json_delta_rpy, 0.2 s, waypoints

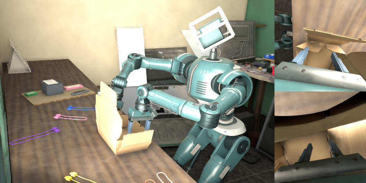R 574 -93 883, 28 3 -96, 2 -100 -2, 55. L 504 117 899, 10 -8 -99, 100 2 10, 75. Base. Camera 1025 1261 1516, -39 -87 -31, -92 40 3

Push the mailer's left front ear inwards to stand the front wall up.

{"right": {"position": {"x": 0.8, "y": -0.5, "z": -9.8}, "rotation": {"roll": 0.6, "pitch": 0.5, "yaw": 0.1}}, "left": {"position": {"x": 25.5, "y": -2.0, "z": -15.0}, "rotation": {"roll": 0.1, "pitch": 3.9, "yaw": -0.5}}, "base": {"forward": -0.1, "left": -0.1, "turn_left": 0.0}}
